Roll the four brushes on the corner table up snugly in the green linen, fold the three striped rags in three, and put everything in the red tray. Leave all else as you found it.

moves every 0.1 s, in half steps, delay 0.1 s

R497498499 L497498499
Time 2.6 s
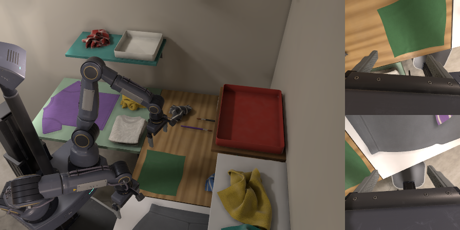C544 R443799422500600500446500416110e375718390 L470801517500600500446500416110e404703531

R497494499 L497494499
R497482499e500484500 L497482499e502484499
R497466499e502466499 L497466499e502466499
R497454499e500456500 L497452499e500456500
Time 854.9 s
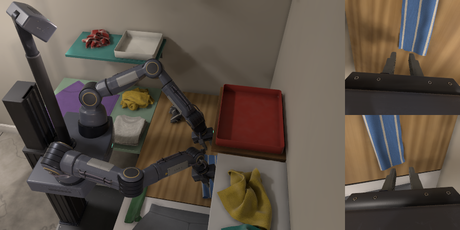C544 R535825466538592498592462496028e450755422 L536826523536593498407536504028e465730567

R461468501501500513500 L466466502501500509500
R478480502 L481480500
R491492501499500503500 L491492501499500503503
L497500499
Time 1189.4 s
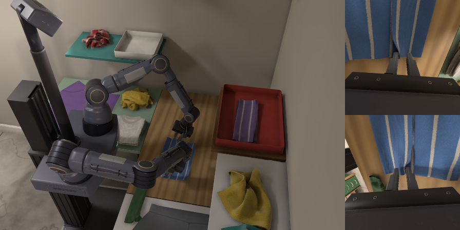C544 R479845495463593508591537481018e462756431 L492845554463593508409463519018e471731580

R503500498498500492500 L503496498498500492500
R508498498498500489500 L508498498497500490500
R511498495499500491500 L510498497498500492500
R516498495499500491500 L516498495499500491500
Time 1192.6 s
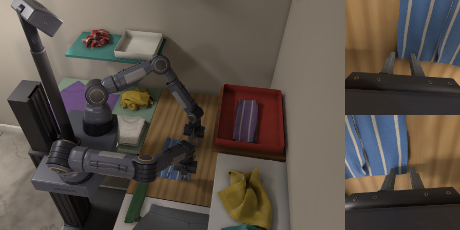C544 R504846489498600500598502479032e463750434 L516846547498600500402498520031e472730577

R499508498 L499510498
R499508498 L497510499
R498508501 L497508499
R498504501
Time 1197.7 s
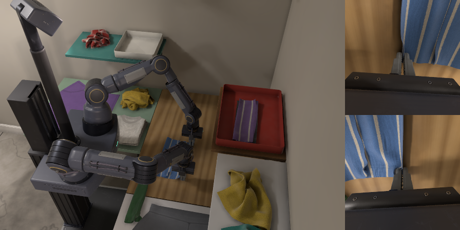C544 R501848490498600500598502479002e463751433 L514848548499600500402499520004e472730577

R487468501499500494500 L488468503499500494506
R480472502499500494500 L483472503499500494500
R477472505499500494500 L476472503498500492506
R474472504498500492500 L474472504498500489500
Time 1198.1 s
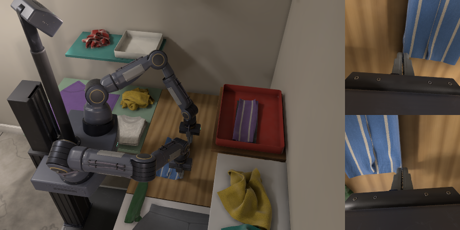C544 R498842490503600499598497479002e462744432 L511842548503600499402503520002e469723579

R476474503498500492500 L476472503499500491500
R484484500499500494500 L484482500
hold
hold
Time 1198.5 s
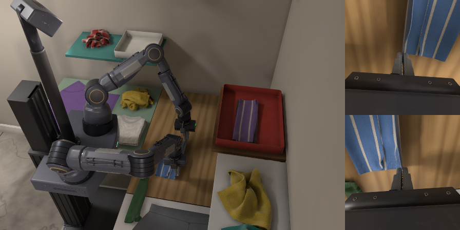C544 R494837491508600498597491479002e461738431 L507837549509600498402509520002e465715580

hold
R489488502501500497500 L489492502499500498500
R479476504499500494500 L480486505500500496500
R471474506498500492500e496480498 L471484506499500494500
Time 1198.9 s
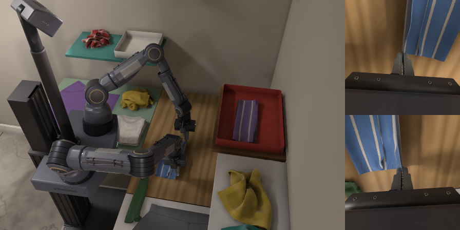C544 R493836491509600498597491479002e461737431 L506837549509600498402509520002e465715580

R468480505498500492500e496482498 L468486505499500494500
R464488506499500491500 L466492506499500494500
R460496508498500489500 L465498507499500494500
R459500509498500489500 L463504508499500494500
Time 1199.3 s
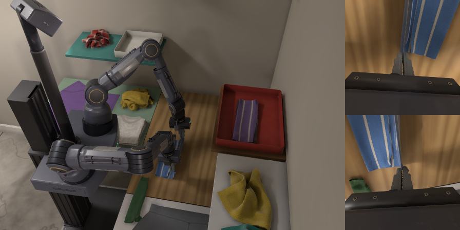C544 R487832493515599497597484479002e460732431 L500834551513599497403513520002e462709579

R459502509498500489500 L466504509500500493500
R462508507497500490500 L467508508500500493500
R465514507497500490500 L469510507500500493500e507490458
R468518505497500490500 L468514505500500496500e505506497
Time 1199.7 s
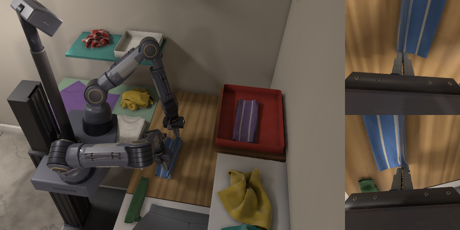C544 R479833495523597495595477480002e460729435 L493835553518598496404519520002e462704572

R471520506498500489500 L468518505498500497500e500522542
R471522506498500489500 L474520507499500494500e497534568
R477524505498500492500 L481518504e497534560
R480524502499500494500 L485516502e497532546
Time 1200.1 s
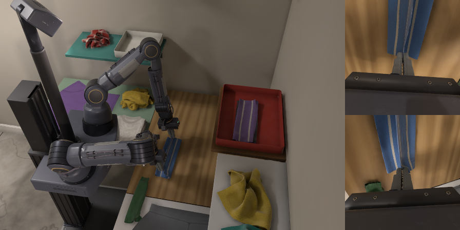C544 R473838496530595494593469480002e462731441 L487839554521598496404522520002e462708578

R482522501499500494500 L485518502499500498500e500530535
R485520502499500494500 L486518504e500528528
R488518503499500494500 L488516503501500497500e500526523
R489514502500500496500 L491512501501500497500e500520519
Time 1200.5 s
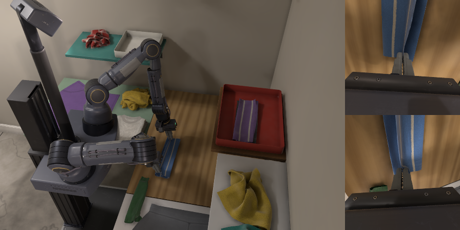C544 R469843497534594492592465481002e463735445 L484843555523597495405523520002e461714587

R493506500 Le499510510
hold
L497498499
hold
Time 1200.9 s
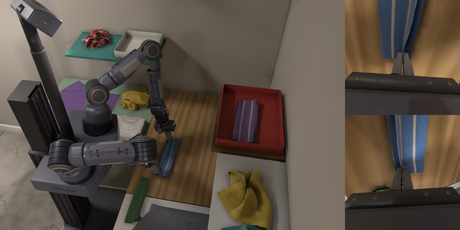C544 R468845498536593492591463481002e463737447 L483845555524597495405524520002e461717589

hold
R496498498500500500510 L497498499500500500510
R495496499500500500516 L495496499501500502516
R495496499501500502500
R496496498 L496496500501500502500
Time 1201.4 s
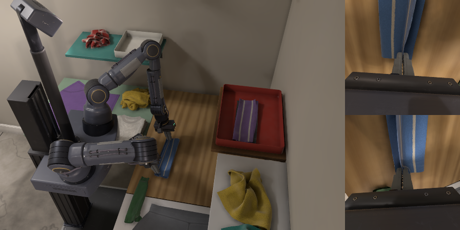C544 R468844498536593492591463481004e463737447 L483845555523597495405523520007e461716589

L496496500
R497498499
R496498500500500504500 L495498499500500504500
R494498501502500511500 L493500500501500506500
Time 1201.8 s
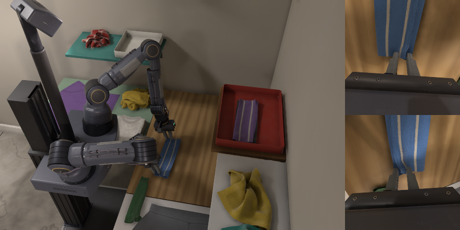C544 R467844497535593493591464481018e463737446 L482844555522597496405522520018e461715588

R491498501503500512500 L488498500502500508500
R488498500503500512500 L482498501502500508500
R487498501503500512500 L480498502502500508500
R485498502503500512500 L479498504501500509500
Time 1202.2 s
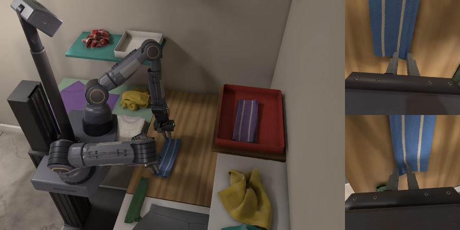C544 R466844498526596494594473480018e463736444 L480844556516599497403516520018e462713583

R483500503503500512500 L478498502501502509500
R483500503505500511500 L478498502502500508500e509488462
R485498502505500511500 L478498502502500508500e511488453
R486496499502500511504 L480498502502500508504e510488452
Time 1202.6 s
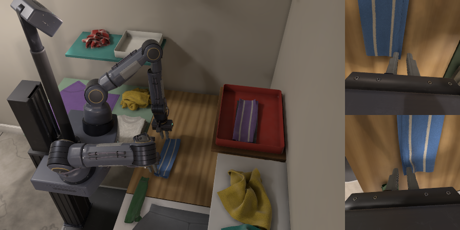C544 R463844499518598497596482480018e463736442 L476844557510599498403510520018e464710576

R485494502501500509500 L483494503501500506500
R485490502502500508508 L485488502502500503508
R488484500502500508500 L487484501501500502500
R493482500501500506514 L488486500499500503506
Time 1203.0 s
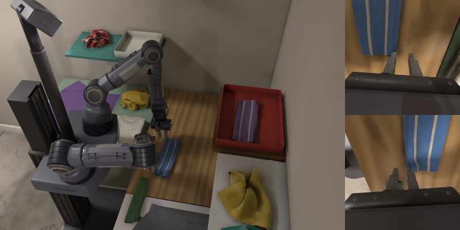C544 R460842499511599498597489479021e462736440 L473843557506600499402506521026e464707569

R502484499500500504500 L492490495499500503500e511488391
R511490498500500504506 L509490492500500500506e511496348
R523492495 L526486489e503502374
R528492497501500502506 L526488489502500499505e497504422
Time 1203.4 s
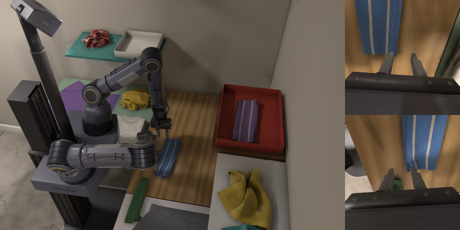C544 R461840499507600498598493479038e462734438 L474840556505600498402506521038e466704549

R529492498 L524492490e498504450
R528494500 L523494491501500497500e498506462
R516496500500500500500 L512496493e498504478
Le499502491
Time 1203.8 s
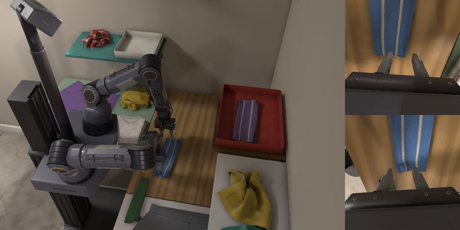C544 R468838499507600499598493479044e462734436 L479838554506600499402507521043e465705536

hold
R497498499500500500500
R497500499 L498500501
R499512498500498500500 L502512499500502500500
R500526500 L503524498500504500500
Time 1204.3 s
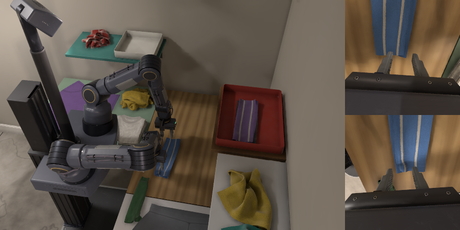C544 R468839499506600499598494480044e462734436 L480839554507600499402507521043e465705536

R500532500500496500500 L504530500500504500500
R499528503e505528504 L503530501500504500500
R498520501 L502522499
R499516498 L499514498
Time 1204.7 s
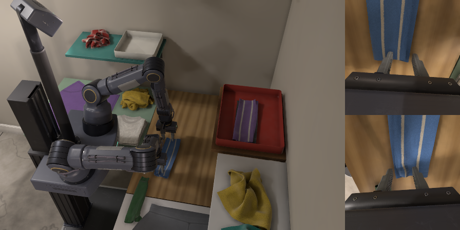C544 R468845499506600499598494482044e463739437 L481845554506600498403506524043e468710538

R499512498 L498510501
R497510499 L497510499
R497510499 L497512499
R497508499 L497510499
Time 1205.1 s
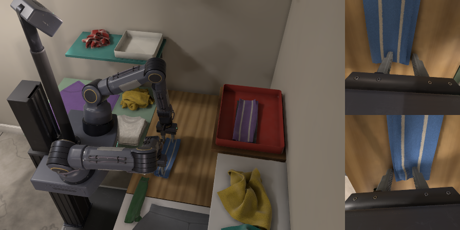C544 R468848499506600499598494482044e463741438 L481848554506600498403506524043e470712540

R497506499
R497502499500500500497 L497502499500500500497
R500502500
R502502499 L499502498500500500496
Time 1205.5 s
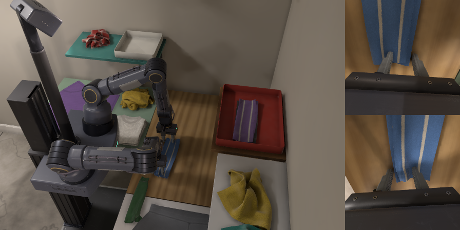C544 R468849499506600499598493482043e463742438 L481849554506600498403507524043e470713542

R502502499500498500497 L502502499
L502502499499500498496
R502502499501500497496
L499502498500500500496
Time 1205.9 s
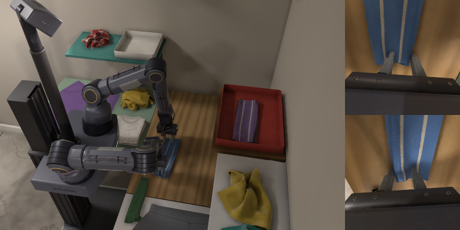C544 R469849499507600499598493482034e463742438 L482849554507600498403508524035e470713543

R502502499500500500497 L501502497
R503502498500500500500 L501502497499500498496
R502502499500500500497 L502502499
R502502499 L500502500500502500497
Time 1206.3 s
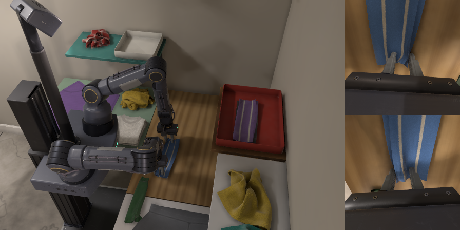C544 R470849499508600498598492482028e463742438 L482849554508600498403508523027e470713544

R502502499499500498497 L500502500502502499500
R502502499501500497500 L499502498501500497497e502504496
R502502499501500497497 L502502499e501504495
R503502498 L502502499499500498497e502504496
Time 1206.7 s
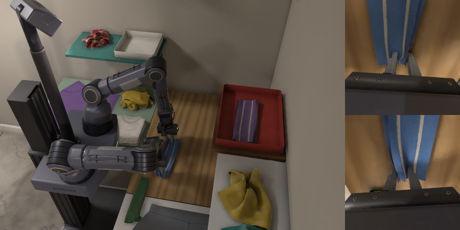C544 R470849499509600498598491482023e463741439 L483849553509600498403510524022e470713544

R503502498499500498496 L502502499
L502502499
hold
hold
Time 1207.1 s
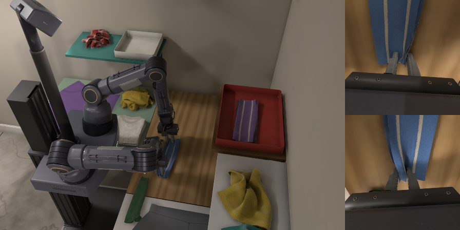C544 R471849499510599498598490482020e463741439 L484849553510599497403510524019e471713544

hold
R502502499500500500497 L499502498499500498496
R503502498501500497506 L501502497
R503502498501500497506
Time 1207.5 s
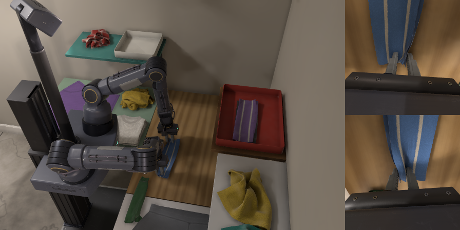C544 R471849499510599498598490482017e463741439 L484849553510599497403511524019e471713544

R503500498499500498506 L503500498
R503500498500500500506 L503500498501500497496
R502500499500500500506 Le500504493
R501500497 L499500498500500500496e500502500
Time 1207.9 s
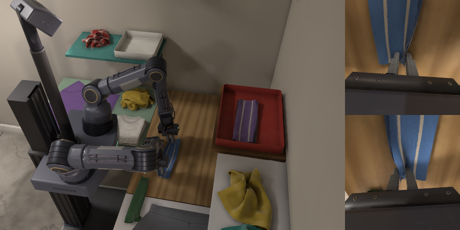C544 R472848498511599498598489482014e463741439 L485849553511599497404512524014e471713544

R502500499 L501498497
R503498498 L502498499500500500497
L502500499
R502498499500500500506 L502500499500500500497
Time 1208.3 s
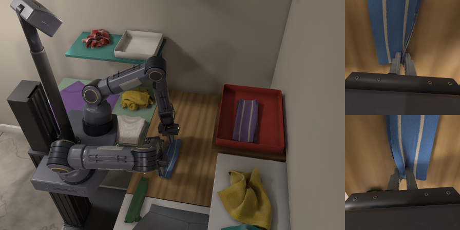C544 R472848498511599498598489482014e463741439 L485848553511599497404511524008e470713544

R502500499
hold
hold
L500502500
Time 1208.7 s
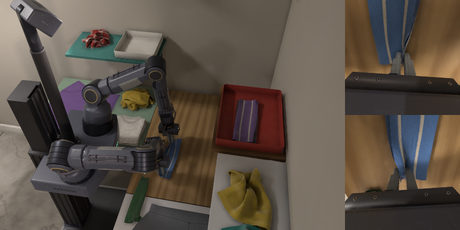C544 R473848498511599498598489482014e463741439 L485848553511599497404511524006e470712544

hold
hold
hold
hold
R503484498500502500500 L502488499500498500500
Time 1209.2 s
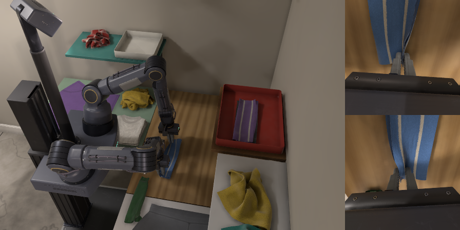C544 R473848498511599498598489482014e463741439 L485848553511599497404511524006e470712544

R510466497 L504472500500496500500
R510456497500504500500 L506460499500496500500
R509454495e493474485 L503452498500496500497
R505450497e492472484 L502448496
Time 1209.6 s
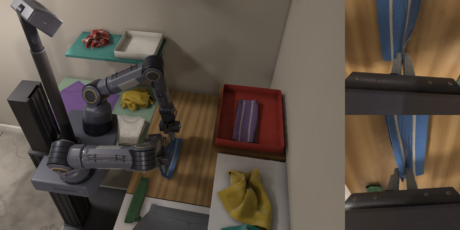C544 R475842498511599498597489480014e462737437 L487842553511599497403511522003e468709540

R503448498e492472486 L501448497
R502448499499500498500e491468489 L502448499499498498506
R501450497e491470489 L502450499
R502454499 L500454500
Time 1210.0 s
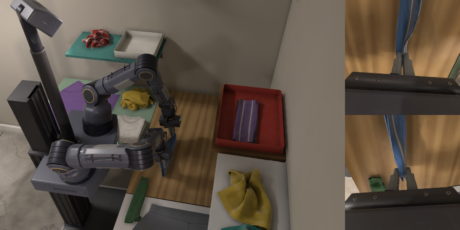C544 R476831497511599497597488480014e460730434 L487831552512599497403512520003e461701532

R501462497 L501462497
R499478498 L499478498
hold
R498498501 L498498501
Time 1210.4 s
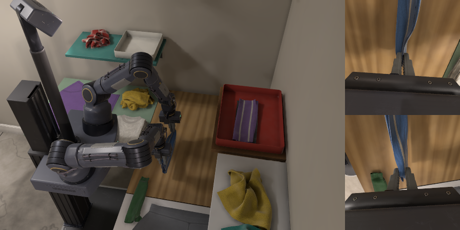C544 R476824497511599497597488480014e459725433 L488824552512599497403512520003e456696528

hold
L499498498
hold
hold
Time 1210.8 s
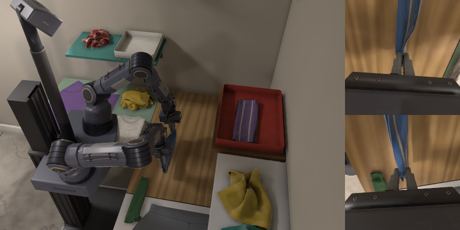C544 R476824497511599497597488480014e459725433 L488824552512599497403512520003e456696528

hold
R497500499502500499492
hold
hold
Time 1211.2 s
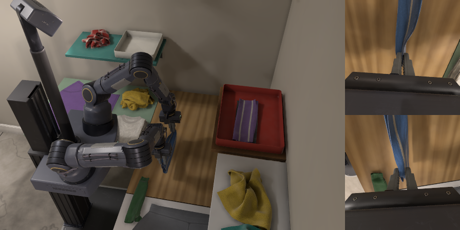C544 R476824497512599498597488480014e459725432 L488824552512599497403512520003e456696528

hold
R500498500499500498495
hold
hold
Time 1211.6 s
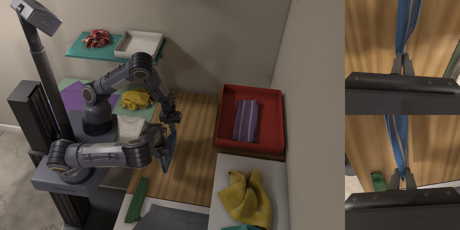C544 R476824497512599498597488480012e459725432 L488824552512599497403512520003e456696528

hold
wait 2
R505516497500500500506 L506516499
R514534496 L512532497
R519542496500500500506 L517542497
